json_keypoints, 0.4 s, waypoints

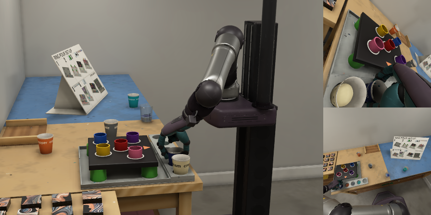R 379 503 891, -13 -16 -98, 86 -50 -3, 40, tips 15 17 124, 23 72 125, 7 72 125, -10 42 58, -22 41 52. Base. Camera 686 1822 1399, -19 -95 -25, -98 19 1
{"arm": {"points": [394.3, 522.8, 1008.3, 353.0, 518.2, 891.8, 404.7, 488.2, 890.0], "thumb": [15.4, 16.9, 124.4], "index": [23.4, 71.6, 125.3], "middle": [6.6, 71.9, 125.1], "ring": [-10.4, 42.0, 57.5], "little": [-21.6, 41.0, 52.3]}, "base": [0.0, 0.0, 0.000]}

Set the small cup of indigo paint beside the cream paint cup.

{"arm": {"points": [395.0, 523.5, 1007.7, 349.7, 519.9, 891.7, 408.0, 486.0, 889.6], "thumb": [15.3, 12.1, 124.6], "index": [23.6, 76.1, 125.5], "middle": [6.7, 76.4, 125.4], "ring": [-10.1, 41.8, 57.6], "little": [-21.1, 40.6, 52.7]}, "base": [-0.3, -0.6, 0.000]}
